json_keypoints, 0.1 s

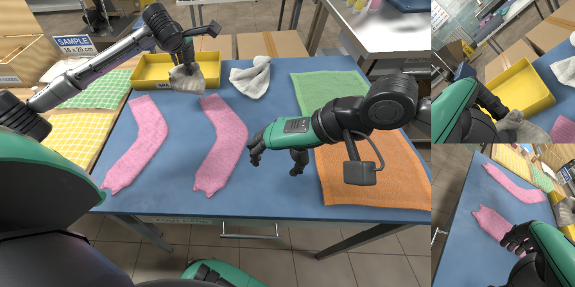R 386 54 901, -1 0 -100, -7 100 0, 63, tips 15 7 124, 21 86 125, 4 86 125, -12 86 122, -28 90 109. L 594 394 939, 17 9 -98, -86 -47 -19, 10, tips 15 -24 124, 22 -48 125, 6 -50 127, -13 -49 123, -28 -49 109. Base. Head 29 45. Camera 149 39 1271, 51 34 -79, 47 -88 -7
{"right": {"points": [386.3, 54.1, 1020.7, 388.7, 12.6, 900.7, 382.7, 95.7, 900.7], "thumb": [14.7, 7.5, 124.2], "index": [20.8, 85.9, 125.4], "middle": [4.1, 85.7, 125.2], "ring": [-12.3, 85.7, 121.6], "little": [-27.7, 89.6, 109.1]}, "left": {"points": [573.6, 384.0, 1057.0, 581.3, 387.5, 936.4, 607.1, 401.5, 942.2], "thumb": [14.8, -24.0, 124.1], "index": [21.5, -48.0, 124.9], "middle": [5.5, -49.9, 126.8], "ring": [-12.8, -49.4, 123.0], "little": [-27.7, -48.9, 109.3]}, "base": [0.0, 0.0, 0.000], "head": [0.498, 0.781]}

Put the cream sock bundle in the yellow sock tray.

{"right": {"points": [386.4, 54.0, 1020.7, 388.8, 12.7, 900.7, 382.8, 95.5, 900.7], "thumb": [14.8, 7.6, 124.2], "index": [20.8, 86.1, 124.9], "middle": [4.1, 86.3, 125.2], "ring": [-12.0, 85.0, 122.1], "little": [-27.6, 89.8, 109.0]}, "left": {"points": [589.9, 382.0, 1062.3, 607.5, 390.1, 943.4, 624.9, 398.6, 948.3], "thumb": [19.5, -65.7, 106.2], "index": [18.5, -26.1, 113.3], "middle": [4.9, -35.8, 118.7], "ring": [-12.3, -47.1, 122.0]}, "base": [0.0, 0.2, 0.000]}
